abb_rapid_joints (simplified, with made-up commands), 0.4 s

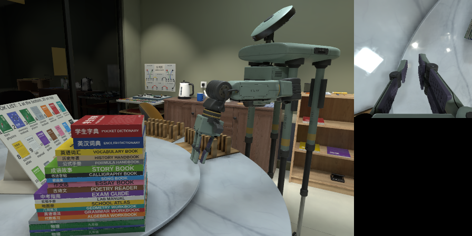R joints -72 102 93 76 76 75 -84, 796 320 77, 26 -5 -96, 95 -16 26, 22. Torso joints 599. Base. Camera 1203 956 379, -44 -88 -21, -90 45 1
MoveAbsJ [-71.6,102.1,92.6,76.0,76.0,75.2,-84.2], v10, fine, tool0;
g_MoveTo 22.0;
Set_torso [599.1];
Set_base [0.0,0.0,0.0];

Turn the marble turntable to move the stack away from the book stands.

MoveAbsJ [-80.4,105.5,88.5,78.8,72.0,79.7,-79.0], v300, fine, tool0;
g_MoveTo 69.8;
Set_base [0.1,0.0,0.0];
